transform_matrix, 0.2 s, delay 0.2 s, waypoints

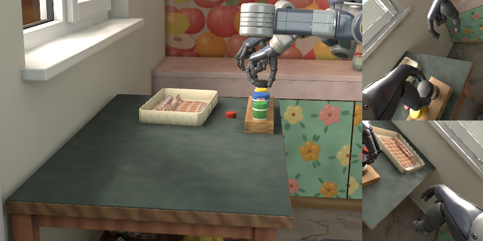R 389 -310 887, 0 1 -100, 97 24 0, 64, tips 15 7 124, 24 86 125, 6 86 125, -10 40 66, -21 39 59. L 357 -86 877, 5 -3 -100, -85 52 -6, 41, tips 15 -17 124, 24 -73 125, 6 -73 125, -10 -43 56, -22 -42 51. Base. Camera 368 1914 1278, 12 -96 -26, -99 -13 0
right matrix: -0.243 0.970 0.003 0.389 0.970 0.243 0.007 -0.310 0.006 0.004 -1.000 0.887; gripper: 0.064; thumb: 0.015 0.007 0.124; index: 0.024 0.086 0.125; middle: 0.006 0.086 0.125; ring: -0.010 0.040 0.066; little: -0.021 0.039 0.059
left matrix: -0.520 -0.853 0.050 0.357 -0.854 0.519 -0.033 -0.086 0.002 -0.060 -0.998 0.877; gripper: 0.041; thumb: 0.015 -0.017 0.124; index: 0.024 -0.073 0.125; middle: 0.006 -0.073 0.125; ring: -0.010 -0.043 0.056; little: -0.022 -0.042 0.051
base: 0.000 0.000 0.000

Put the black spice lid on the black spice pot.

right matrix: -0.244 0.970 0.002 0.389 0.970 0.244 -0.001 -0.311 -0.002 0.002 -1.000 0.886; gripper: 0.065; index: 0.024 0.087 0.125; middle: 0.006 0.087 0.125
left matrix: -0.520 -0.853 0.047 0.357 -0.854 0.519 -0.026 -0.086 -0.002 -0.053 -0.999 0.869; gripper: 0.026; thumb: 0.018 -0.050 0.115; index: 0.022 -0.057 0.121; middle: 0.005 -0.057 0.120; ring: -0.010 -0.044 0.056; little: -0.021 -0.041 0.051
base: 0.000 0.000 -0.001
